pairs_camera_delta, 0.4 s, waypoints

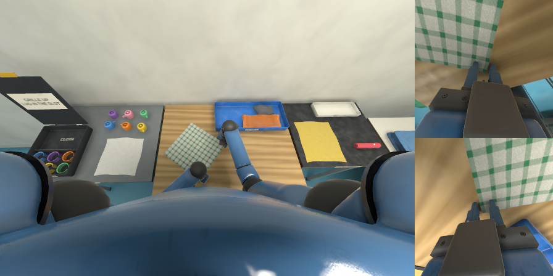R 108 42 916, -2 44 90, -82 -52 23, 26. L -44 238 816, -2 43 90, 82 52 -23, 27. Base. Head 0 63. Camera 1628, 0 -46 -89

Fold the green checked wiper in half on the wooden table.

R: position x=+0 y=+2 z=+2 grip=-26 | L: position x=+0 y=+2 z=+4 rotation rx=-0.5 ry=+0.0 rz=+0.0 grip=-27 | base forward=+0 left=+0 turn_left=+0.0 | head pan=-0.1 tilt=-0.1
